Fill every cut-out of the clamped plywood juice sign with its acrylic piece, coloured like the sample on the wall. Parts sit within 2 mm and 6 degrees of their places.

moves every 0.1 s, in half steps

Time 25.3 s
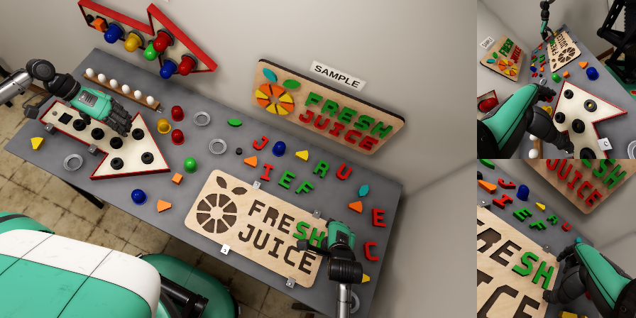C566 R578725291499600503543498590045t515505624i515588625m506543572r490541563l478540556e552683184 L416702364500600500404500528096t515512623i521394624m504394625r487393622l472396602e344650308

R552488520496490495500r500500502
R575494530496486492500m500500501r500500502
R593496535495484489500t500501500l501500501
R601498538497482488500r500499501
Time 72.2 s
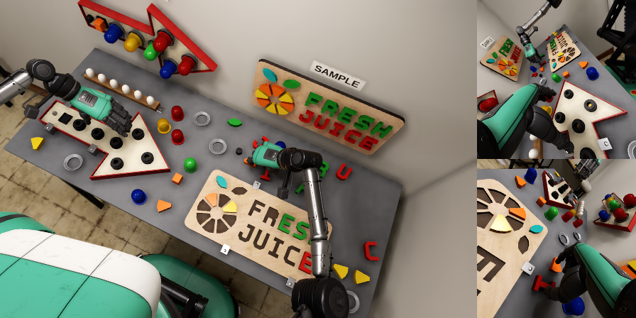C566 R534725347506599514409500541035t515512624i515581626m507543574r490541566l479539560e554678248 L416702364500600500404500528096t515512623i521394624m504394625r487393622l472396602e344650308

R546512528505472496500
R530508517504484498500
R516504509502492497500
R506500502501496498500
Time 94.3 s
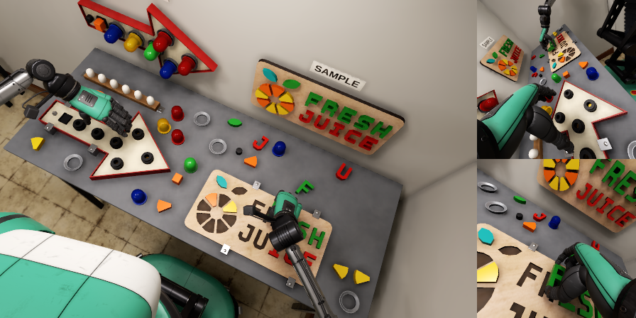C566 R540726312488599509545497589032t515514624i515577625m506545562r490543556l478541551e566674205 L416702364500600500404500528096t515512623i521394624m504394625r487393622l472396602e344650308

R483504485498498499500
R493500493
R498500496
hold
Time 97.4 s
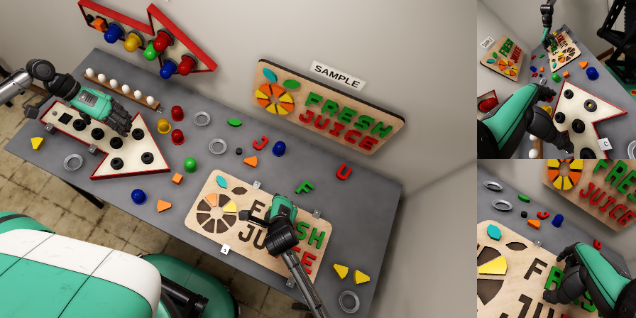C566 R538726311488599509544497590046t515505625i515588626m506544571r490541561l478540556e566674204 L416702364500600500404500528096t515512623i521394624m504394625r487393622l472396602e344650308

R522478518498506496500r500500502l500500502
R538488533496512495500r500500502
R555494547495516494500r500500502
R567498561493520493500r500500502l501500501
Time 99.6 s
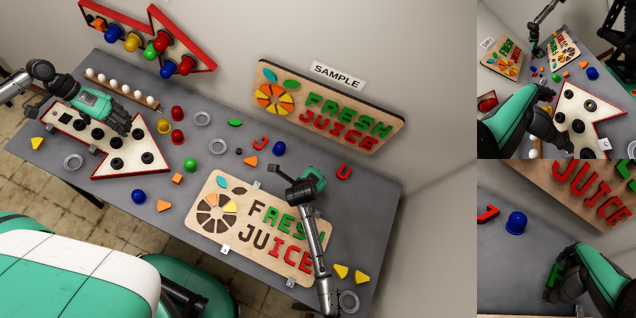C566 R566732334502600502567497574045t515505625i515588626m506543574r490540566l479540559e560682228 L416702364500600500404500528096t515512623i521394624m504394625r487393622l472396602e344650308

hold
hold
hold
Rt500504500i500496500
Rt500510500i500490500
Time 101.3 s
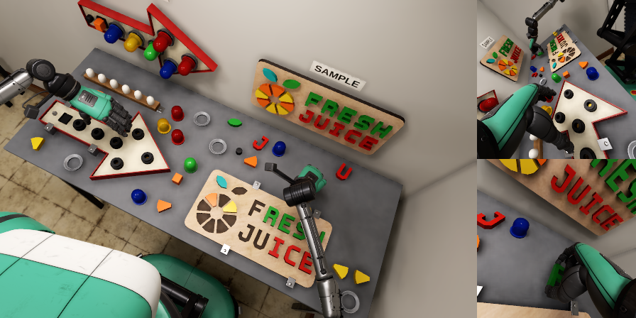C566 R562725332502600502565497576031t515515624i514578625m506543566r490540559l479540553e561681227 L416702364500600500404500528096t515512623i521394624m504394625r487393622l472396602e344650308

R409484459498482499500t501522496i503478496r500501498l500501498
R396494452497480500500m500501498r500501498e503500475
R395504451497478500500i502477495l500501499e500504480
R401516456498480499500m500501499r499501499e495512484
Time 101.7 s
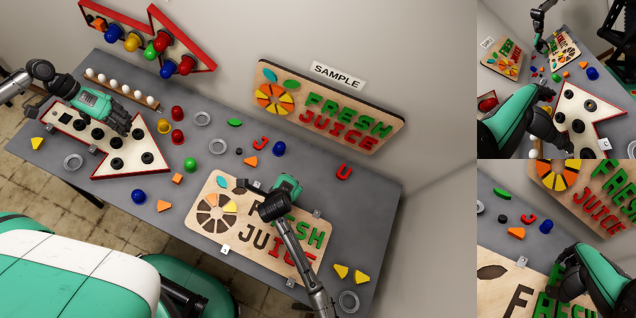C566 R542723323503600502553497585031t515515624i515578625m506544563r490542556l478541551e561681222 L416702364500600500404500528096t515512623i521394624m504394625r487393622l472396602e344650308

R417522462498484499500
R437518471499488502500i502478496r500501499
R459510482499492502500
R475504490499494502500
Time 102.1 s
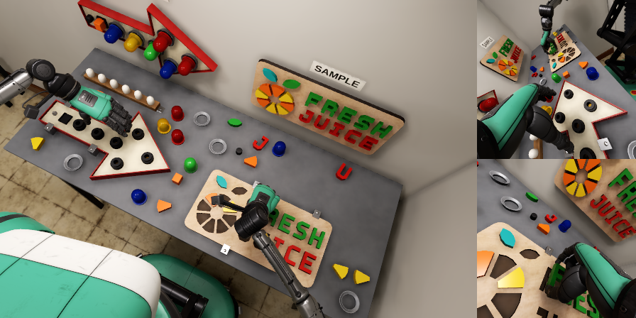C566 R528727317503600502545497589032t515515624i515578625m506545563r490543556l478542551e560684220 L416702364500600500404500528096t515512623i521394624m504394625r487393622l472396602e344650308

R489500495
Rt502520497i503479496
hold
hold
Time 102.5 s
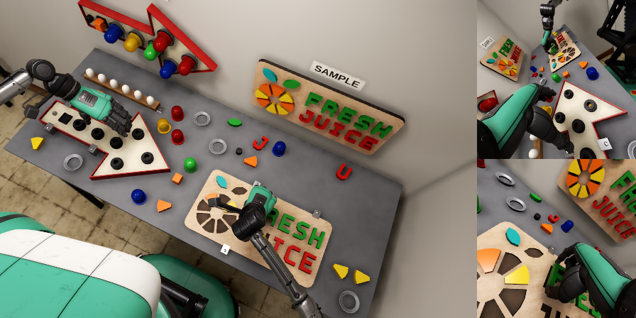C566 R526727316503600501544498590032t515515624i516578625m506545563r490543556l478542551e559685220 L416702364500600500404500528096t515512623i521394624m504394625r487393622l472396602e344650308

hold
Rt501522496i501477495
hold
hold
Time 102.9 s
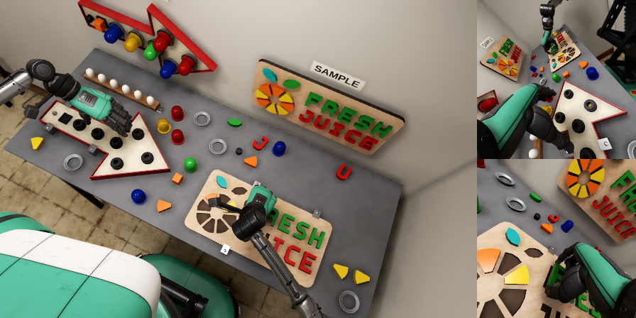C566 R526727316503600501544498590032t515515624i514578625m506545563r490543556l478542551e559685220 L416702364500600500404500528096t515512623i521394624m504394625r487393622l472396602e344650308

R500506500500502497500
R500514500501506496500t502522496i503479496
R500514500
R500512500t502521496
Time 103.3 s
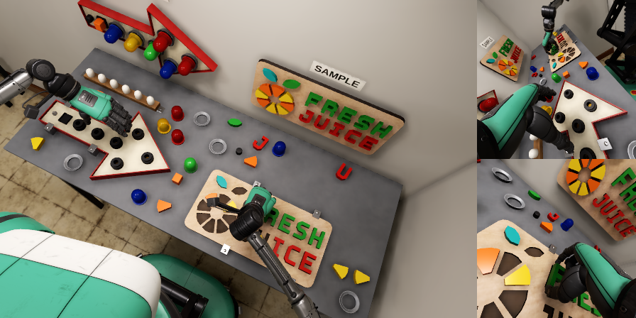C566 R526729316505600501546497588032t515515624i515578625m506545563r490543556l478542551e558686220 L416702364500600500404500528096t515512623i521394624m504394625r487393622l472396602e344650308

R500510500
R500508500
hold
Rt501522496i502478495
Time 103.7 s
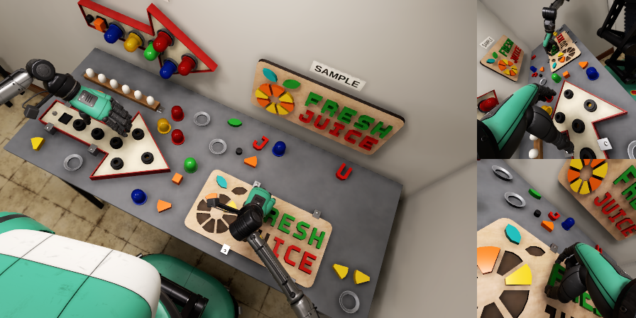C566 R526731316505600501546497588032t515515624i515578625m506545563r490543556l478542551e558686220 L416702364500600500404500528096t515512623i521394624m504394625r487393622l472396602e344650308

hold
R501500498
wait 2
Rt501517497i502483497
Rt500506500i500494500
Rt500499500i500501500
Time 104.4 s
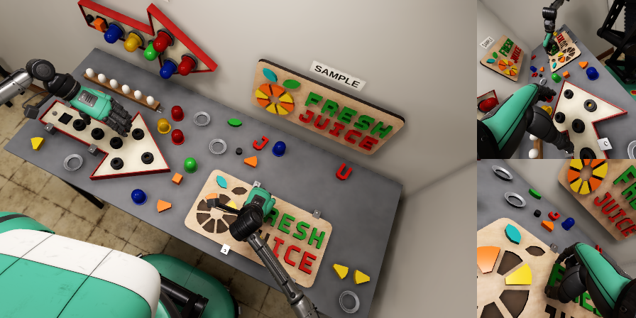C566 R526731316505600501546496589033t515514624i515578625m506545563r490543556l478542551e558686220 L416702364500600500404500528096t515512623i521394624m504394625r487393622l472396602e344650308

Rt500499500i500501500
Rt500499500i500502500
R500498500t500498500i500502500
R500496500t500495500i500505500m500500502r500499502l500499501
R500490500t500493500i500506500m500499506r500497503l500500503
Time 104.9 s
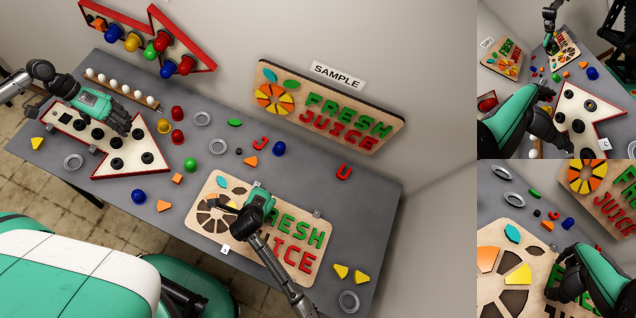C566 R526730316505600501546497588038t515511624i515582625m506545563r490542556l478542551e558686220 L416702364500600500404500528096t515512623i521394624m504394625r487393622l472396602e344650308

R500476500t500496500r500498506l500499504
R501464498m500500506r500499504l501497504
R511468491500508503500m500500506l501498504
R526478482500520503500r500501504l501499504
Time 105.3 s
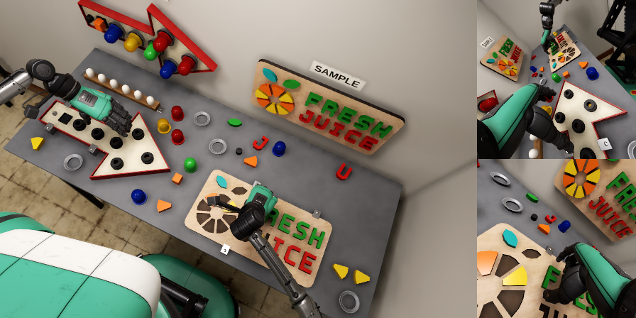C566 R527725316504600502548497588044t515506624i515586625m506544571r490540561l478539556e559685220 L416702364500600500404500528096t515512623i521394624m504394625r487393622l472396602e344650308

R547488465502538504500r500500504l500500502
R567492452504552505500r500500503l500500502e515482462
R582496441504564505500r500500502e516476455
R591498435505572506500e514476451
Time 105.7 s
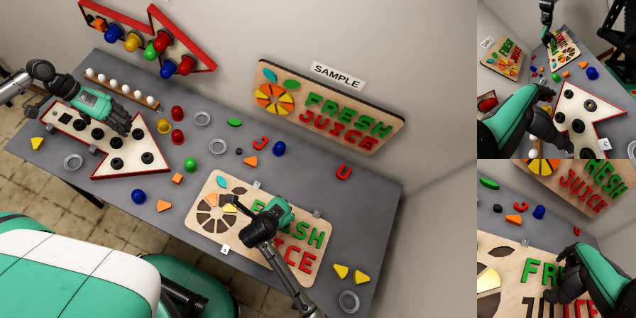C566 R540723306501600503576497565044t515507624i515587625m506544574r490540565l478539559e562681212 L416702364500600500404500528096t515512623i521394624m504394625r487393622l472396602e344650308

R595500433506574505500e511474451
R595502430506574505500
R595500430508576503500
R595500430506576502500
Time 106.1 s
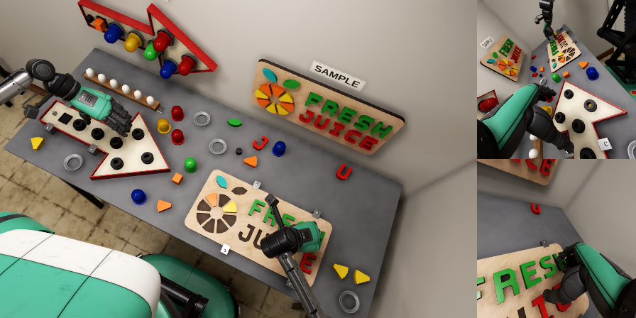C566 R560723292500600510599498517044t515507624i515587625m506544574r490540566l478539560e564675202 L416702364500600500404500528096t515512623i521394624m504394625r487393622l472396602e344650308

R595500430507574500500
R594502432507574500500
R589510436507570497500e505478479
R578518443505562496500e503484485
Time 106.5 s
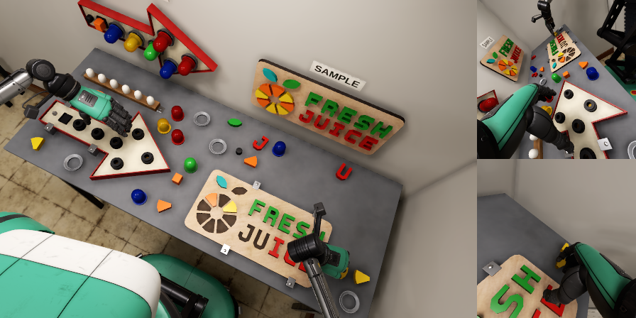C566 R579724277506599514593499464044t515507624i515587625m506544574r490540566l478539560e565670195 L416702364500600500404500528096t515512623i521394624m504394625r487393622l472396602e344650308

R559518456504548498500
R542512469503534500500
R525506479501522498500
R514502488501512498500
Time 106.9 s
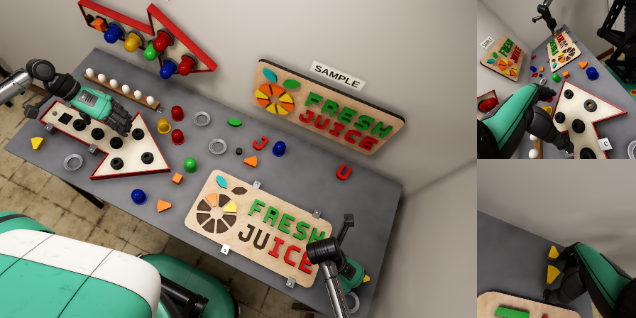C566 R589727270511598514580500440044t515507624i515587625m506544574r490540566l478539560e565668194 L416702364500600500404500528096t515512623i521394624m504394625r487393622l472396602e344650308

hold
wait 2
R500500500
hold
hold
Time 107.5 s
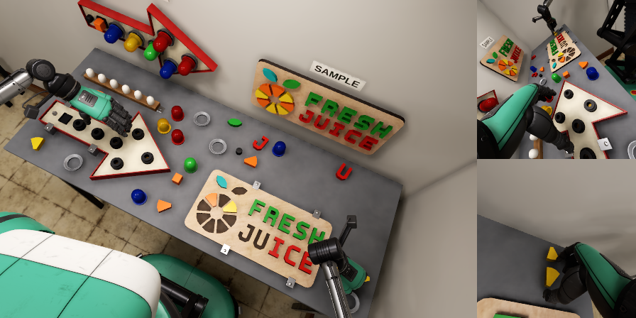C566 R590727269512598514579499439044t515507624i515587625m506544574r490540566l478539560e565668194 L416702364500600500404500528096t515512623i521394624m504394625r487393622l472396602e344650308

R500508500497500498500t500504500i500495500
R500518503495498496500
R500522503t500504500
R500522500t500503500i501497500
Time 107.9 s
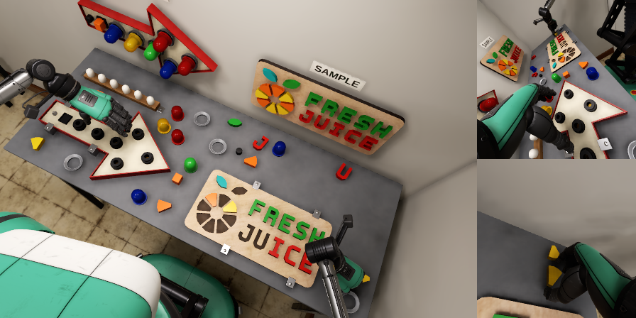C566 R590730270513598512580497440037t515510624i515582625m506544574r490540566l478539560e564671195 L416702364500600500404500528096t515512623i521394624m504394625r487393622l472396602e344650308

R500518500t500509499i501490499m500500498r500500498l500500498
R500512500t500501500i500498500m500500501r499500500l501500500
Ri500503500
Rr500500501l500500501
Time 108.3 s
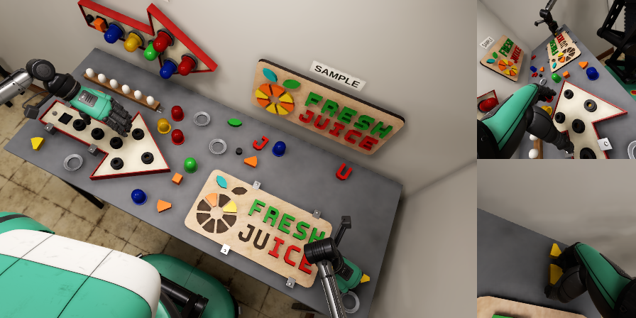C566 R590733270513598512580497440034t515513624i515580625m506544574r490540566l479539559e564672195 L416702364500600500404500528096t515512623i521394624m504394625r487393622l472396602e344650308

Ri500503500
hold
Rt500503500i500497500
Rt500509500i500491500
Rt500502500i500497500
Rt500507499i500494499m500500499r500500499l501500499
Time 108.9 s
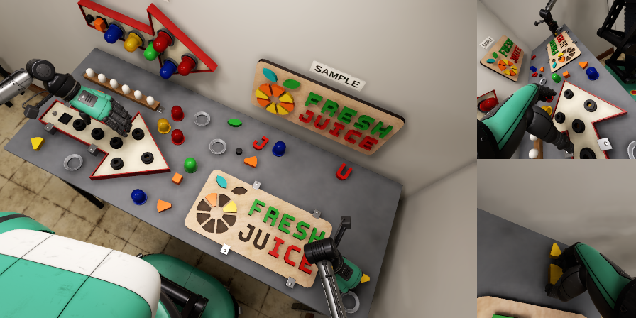C566 R590733270513598512580497440027t515518625i515575625m506544575r490540566l478539560e564672195 L416702364500600500404500528096t515512623i521394624m504394625r487393622l472396602e344650308

Rt500501500i500498500r500499500l501500500
Rt500504500i500496500r500500501
Rt500503500r500500501
Rt501511498i501490498m500500498r500501498l500500498
Rt501518496i502483496m500500497r500500497
Rt501519496i502482496m500500497r500500497l501500497
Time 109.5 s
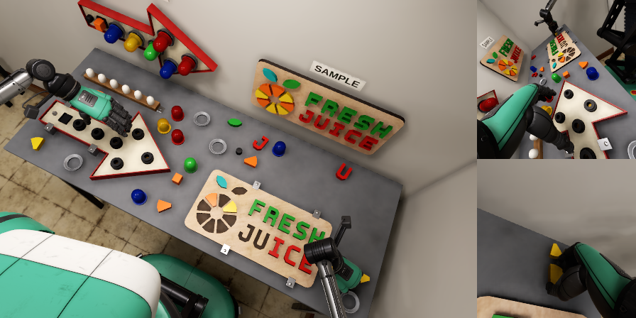C566 R590733270513598512580497440023t516521624i516573625m506544572r490541564l479539558e564672195 L416702364500600500404500528096t515512623i521394624m504394625r487393622l472396602e344650308

R500498500t501520495i502481495m500500497r500500497l501500497
R498482499m500500497r500500497
R497464500m500500497r500500497l500500498
R489462505500490500500t501519496m500500497r500500497l500500498
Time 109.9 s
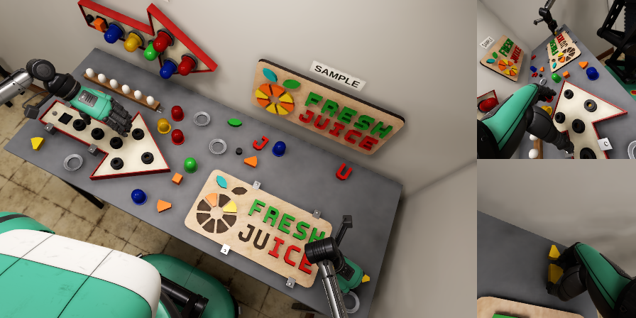C566 R590729270513598512580497440022t515521624i515572625m506544568r490540561l479539555e564671195 L416702364500600500404500528096t515512623i521394624m504394625r487393622l472396602e344650308

R479470509500478500500
R458476517500460500500m500500497r500501497l500501498
R441478527500444500500
R428486532500432500500
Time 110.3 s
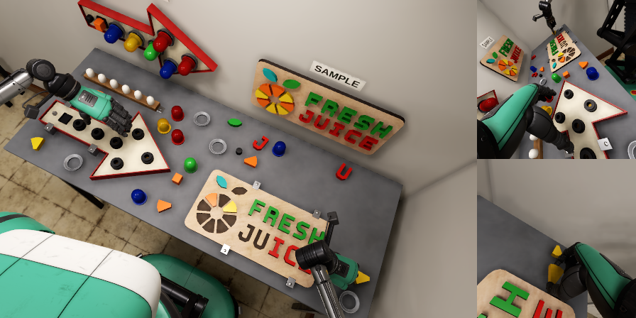C566 R582723273510598515593497463022t515521624i515572625m507544565r491541558l479540552e566664192 L416702364500600500404500528096t515512623i521394624m504394625r487393622l472396602e344650308

R420494536500424500500m500501498r499501499l500501499
R416500538499420502500
R416500538500420503500
R416500538500420503500r500501499l500501499
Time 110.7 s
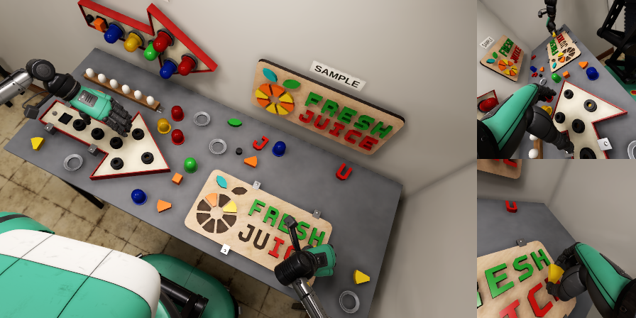C566 R564723282500598517598496519023t515521624i515572625m506545563r490542557l478541552e567657189 L416702364500600500404500528096t515512623i521394624m504394625r487393622l472396602e344650308

R416500538502420501500
R416500538502420501500
R416500538502420501500
R417500539502420501500
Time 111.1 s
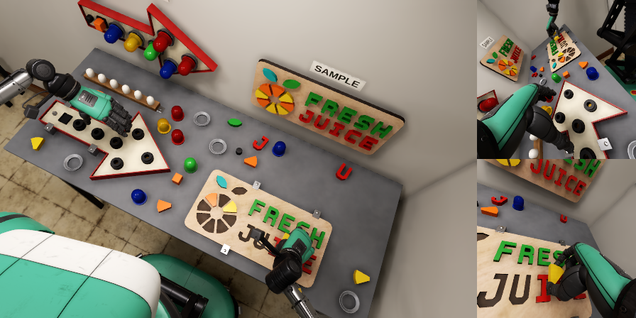C566 R546723290491599514572497570023t515521624i515572625m506545563r490542556l478542551e568656189 L416702364500600500404500528096t515512623i521394624m504394625r487393622l472396602e344650308

R417500539502420501500
R419500540500420500500
R419500540500420503500
R418500542500420503500
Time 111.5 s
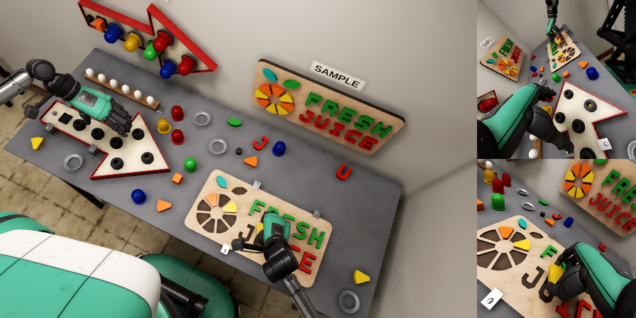C566 R529723297485599505521498598023t515521624i515572625m506545563r490542556l478542551e566665193 L416702364500600500404500528096t515512623i521394624m504394625r487393622l472396602e344650308

R416498541502420501500
R416498541502420501500
R416500541499420502500
R416502541499418502500
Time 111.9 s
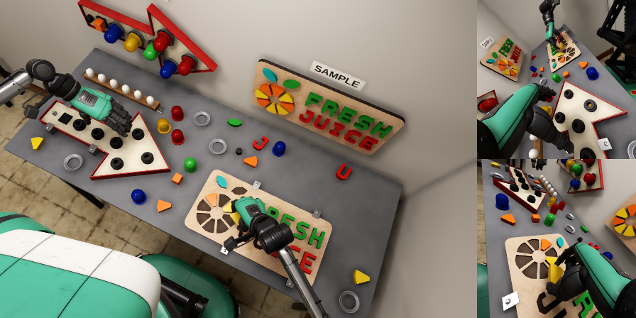C566 R511724306485599495464499593023t515521624i515572625m506545563r490542556l478542551e564677209 L416702364500600500404500528096t515512623i521394624m504394625r487393622l472396602e344650308

R415504539502420501500
R421512537502426501500
R431516531500434500500
R445514525500448500500
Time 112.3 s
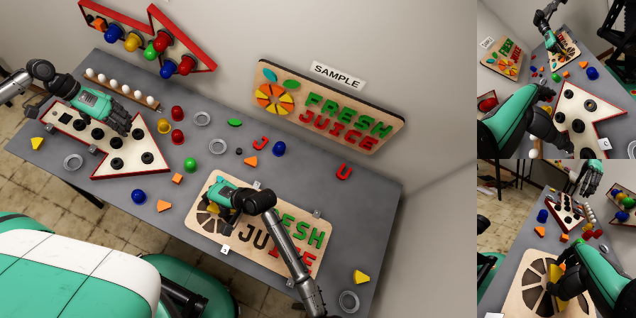C566 R495726313489599487421499561023t515521624i515572625m506545563r490542556l478542551e556686231 L416702365500600500404500528096t515512623i521394624m504394625r487393622l472396602e344650308

R461508516502462501500
R477504511502478501500
R488500506500490500500
R496500502500496500500
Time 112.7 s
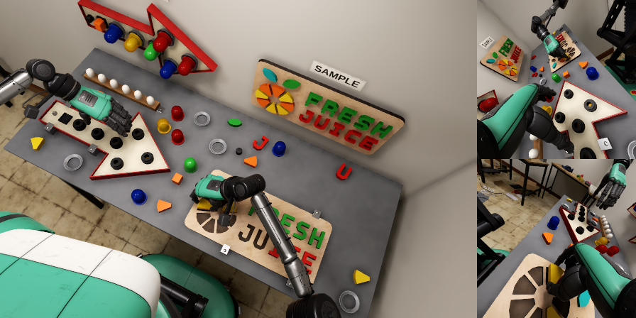C566 R489727316492599485410499544023t515521624i515572625m506545563r490542556l478542551e552687240 L416702364500600500404500528096t515512623i521394624m504394625r487393622l472396602e344650308

hold
hold
hold
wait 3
R500504497506502509500e508500486
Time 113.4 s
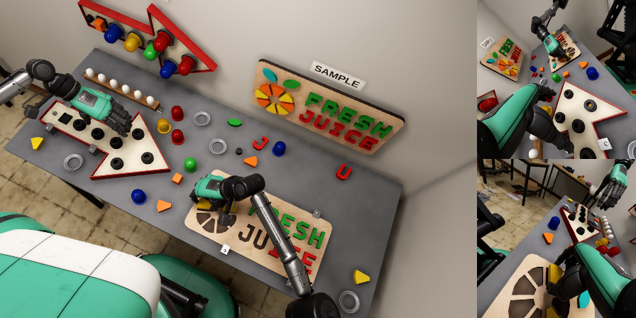C566 R489727316491599485410499544023t515521624i515572625m506545563r490542556l478542551e552687240 L416702364500600500404500528096t515512623i521394624m504394625r487393622l472396602e344650308

R500508497510502517500t502520495r500501500
R500510497510502517500
R503508500507502515500
R503508500
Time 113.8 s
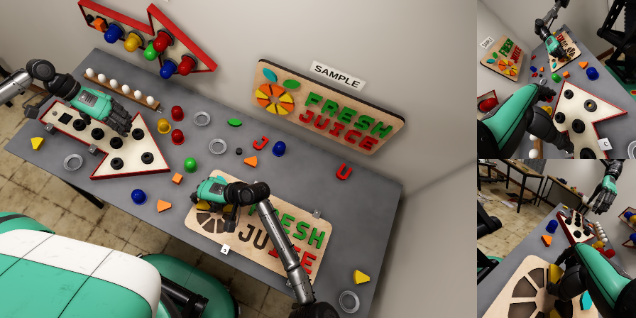C566 R488729316480598492412486544023t515521624i515572625m506545563r490543556l478542551e553689235 L416702364500600500404500528096t515512623i521394624m504394625r487393622l472396602e344650308

R501508498
R504504498
R507502497498500496500
R504500498495500489500
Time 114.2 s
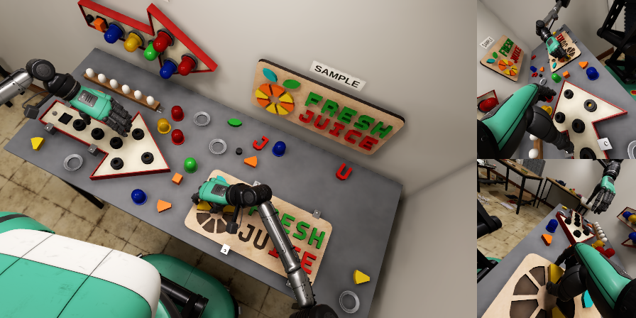C566 R489730315480598491412486545022t515521624i515572625m506545563r490543556l478542551e553689234 L416702364500600500404500528096t515512623i521394624m504394625r487393622l472396602e344650308

R497502500493498483500
R496502502493498483500
R496500502494500488500
R497500500
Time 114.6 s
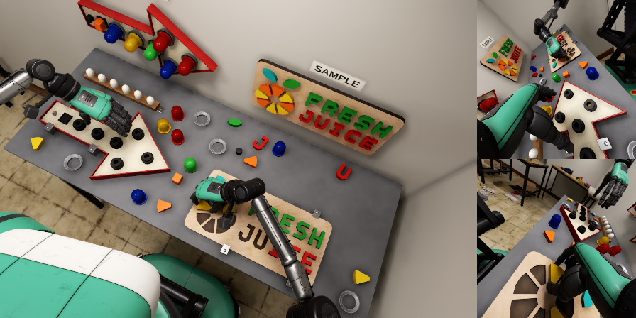C566 R489731315491599486410498544022t515522624i515573625m506545563r490543556l478542551e552688238 L416702365500600500404500528096t515512623i521394624m504394625r487393622l472396602e344650308

hold
hold
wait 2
R500500500501500498500t501510498i501490498
Rt499500500i500499500
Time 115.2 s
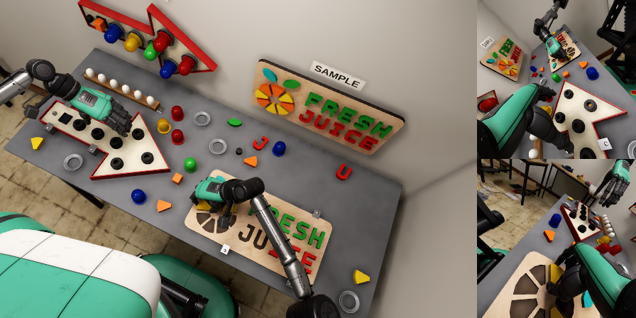C566 R488731316491599486411498545023t515521624i515573625m506545563r490543556l478542551e552688239 L416702364500600500404500528096t515512623i521394624m504394625r487393622l472396602e344650308

Rt500499500i500501500
Rt500499500i500502500
R500498500t500499500i500502500
Rt500498500i500502500
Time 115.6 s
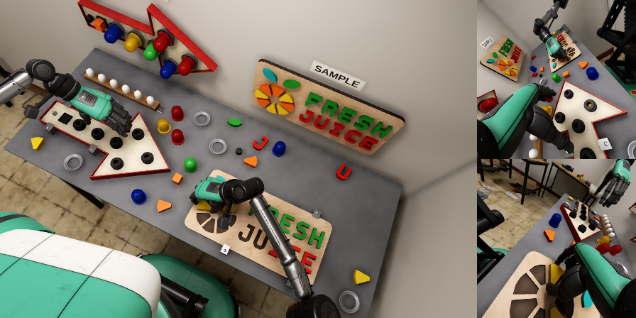C566 R489731316492599487411498545026t515519624i515576625m506545563r490543556l478542551e552688239 L416702364500600500404500528096t515512623i521394624m504394625r487393622l472396602e344650308

R498494499t500492500i500506500m500499504r500498503l500499503
R500490497t500493500m500498507r500497504
R501476498m500498507r500498507l501498506
R503464500500502500500m500500506l500499503
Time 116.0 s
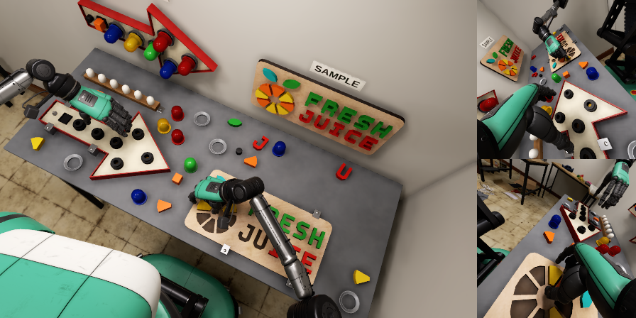C566 R488728315492599487411498545035t515512624i515581625m506543569r490540561l478540554e553687239 L416702364500600500404500528096t515512623i521394624m504394625r487393622l472396602e344650308

R514468495500508500500m500501505r500500504l500500503
R529480487499520502500l500500502
R555490475499536502500r500500502
R576494466496552502500
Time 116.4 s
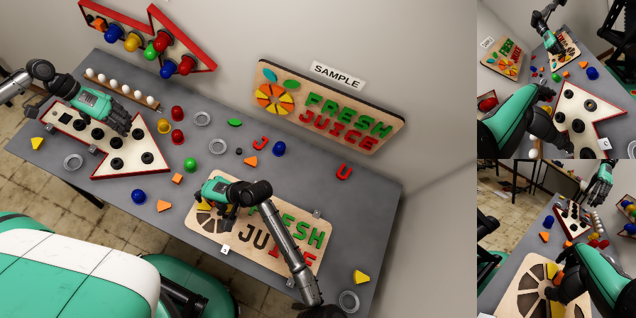C566 R495723313489599488418498557036t515512624i515581625m506544574r490540565l478540558e557685232 L416702365500600500404500528096t515512623i521394624m504394625r487393622l472396602e344650308

R595498458496564502500l500500501
R603500453495570504500r500500501
R608500453496574505500
R607500454498574503500l501499501
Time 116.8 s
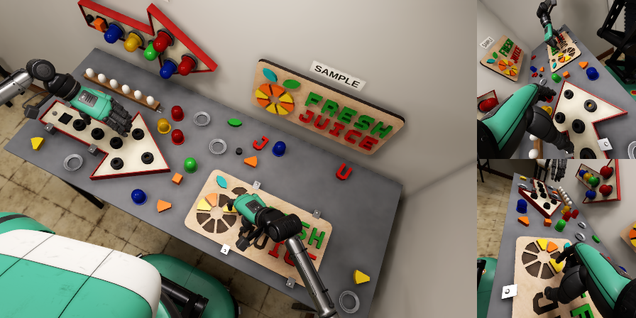C566 R516723304481598493456498590036t515512624i515581625m506544574r490540566l478540559e566674207 L416702364500600500404500528096t515512623i521394624m504394625r487393622l472396602e344650308

R608500453498574503500
R608500453498574503500
R607502451499574504500
R606500453499574504500
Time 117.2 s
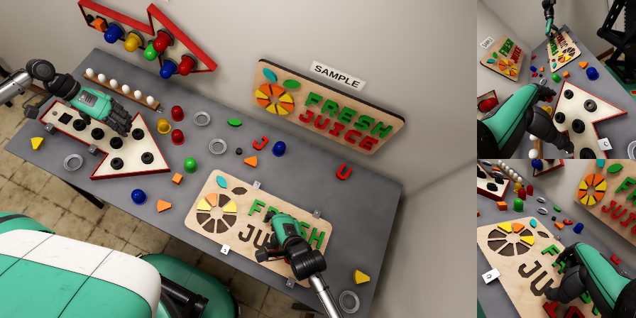C566 R538723294478597504509498600036t515512624i515581625m506544574r490540566l479539560e569649190 L416702364500600500404500528096t515512623i521394624m504394625r487393622l472396602e344650308

R606498453501572506500
R606498453501574506500
R607500451501576506500
R608500453502576504500
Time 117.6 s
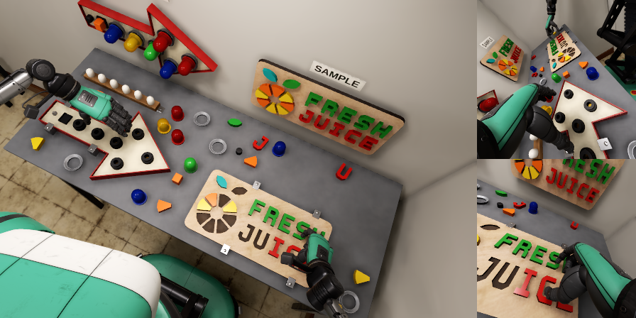C566 R560723284479596517558498582036t515512624i515581625m506544574r490540566l479539560e567630185 L416702364500600500404500528096t515512623i521394624m504394625r487393622l472396602e344650308

R608500453505576504500
R608500453505576504500
R608500453503576502500
R604502455503574502500
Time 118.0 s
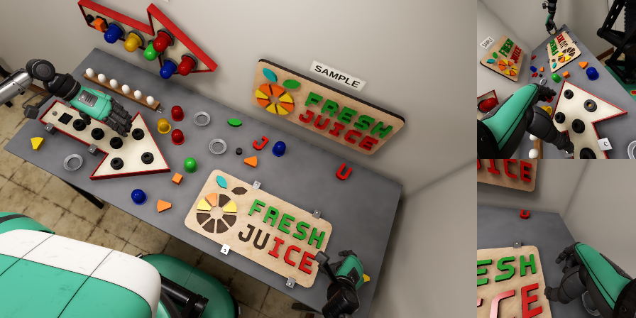C566 R583723274489595530592498540036t515512624i515581625m506544574r490540566l479539560e564626182 L416702364500600500404500528096t515512623i521394624m504394625r487393622l472396602e344650308

R596512456503570502500
R585520461503562500500
R566520471503548500500
R548514481502536501500
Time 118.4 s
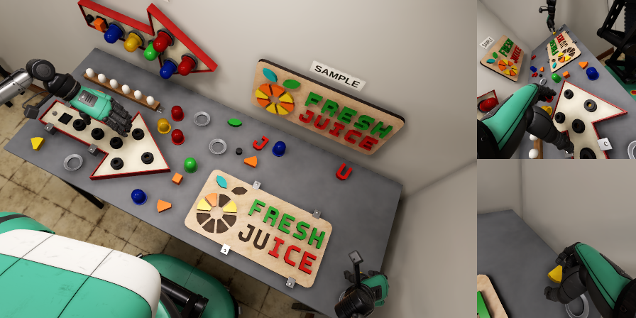C566 R602726266503594535600498497036t515512624i515581625m506544574r490540566l479539560e565630182 L416702364500600500404500528096t515512623i521394624m504394625r487393622l472396602e344650308

R529506487500522500500
R515502493500512500500
R505500496
hold
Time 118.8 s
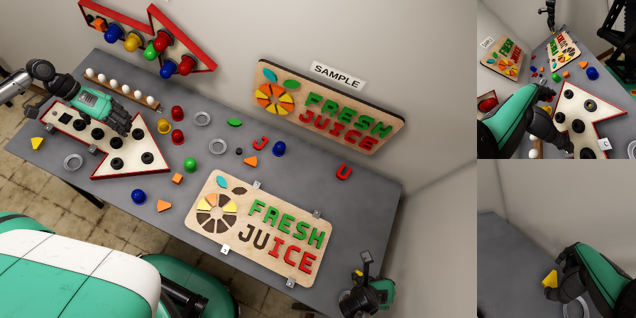C566 R606727264506594535599499486036t515512624i515581625m506544574r490540566l479539560e566632183 L416702364500600500404500528096t515512623i521394624m504394625r487393622l472396602e344650308

hold
hold
hold
R499510502498502496500
R496520502499502494500
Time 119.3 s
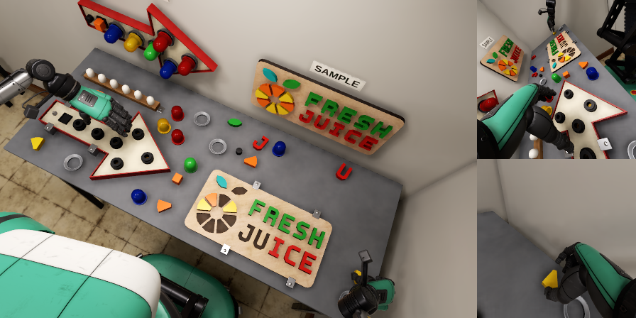C566 R606728264508594534599497485036t515512624i515581625m506544574r490540566l479539560e566633183 L416702364500600500404500528096t515512623i521394624m504394625r487393622l472396602e344650308

R496524502
R498522499
R500518500
R500512500
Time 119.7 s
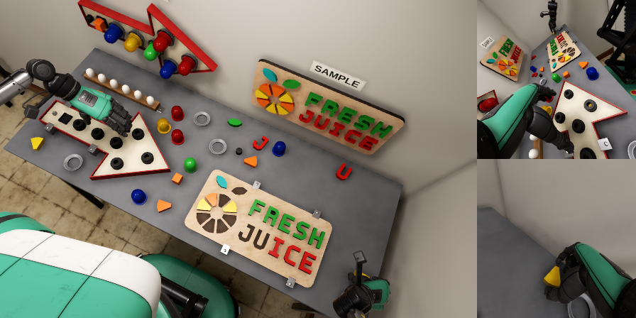C566 R606732264509594534599496485036t515512624i515581625m506544574r490540566l479539560e567636184 L416702364500600500404500528096t515512623i521394624m504394625r487393622l472396602e344650308

hold
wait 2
Rt500506500i500494500
Rt500511500i500489500
Rt500508500i500492500
